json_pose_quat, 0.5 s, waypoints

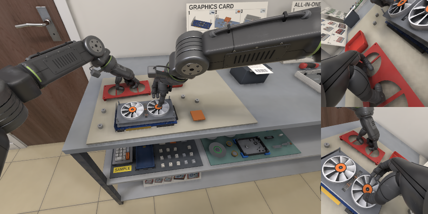R 475 -50 80, -13 21 -97, 98 15 -11, 38, tips 13 14 105, 20 64 106, 5 65 105, -8 34 55, -18 33 50. L 625 59 16, 2 2 -100, -9 100 1, 21, tips 13 -16 91, 13 -63 92, 5 -36 62, -9 -33 54, -18 -32 48. Base. Camera 135 -11 386, 70 -10 -71, -14 -99 0
{"right": {"position": [0.475, -0.050, 0.080], "rotation": [0.121, -0.652, -0.747, -0.035], "gripper": 0.038, "thumb": [0.013, 0.014, 0.105], "index": [0.020, 0.064, 0.106], "middle": [0.005, 0.065, 0.105], "ring": [-0.008, 0.034, 0.055], "little": [-0.018, 0.033, 0.050]}, "left": {"position": [0.625, 0.059, 0.016], "rotation": [0.008, -0.045, 0.999, 0.008], "gripper": 0.021, "thumb": [0.013, -0.016, 0.091], "index": [0.013, -0.063, 0.092], "middle": [0.005, -0.036, 0.062], "ring": [-0.009, -0.033, 0.054], "little": [-0.018, -0.032, 0.048]}, "base": [0.000, 0.000, 0.000]}

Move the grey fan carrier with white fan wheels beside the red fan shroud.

{"right": {"thumb": [0.012, 0.014, 0.105]}, "left": {"position": [0.616, 0.059, 0.078], "rotation": [0.003, -0.079, 0.997, 0.005], "middle": [0.005, -0.037, 0.062], "ring": [-0.009, -0.033, 0.055], "little": [-0.018, -0.032, 0.050]}}
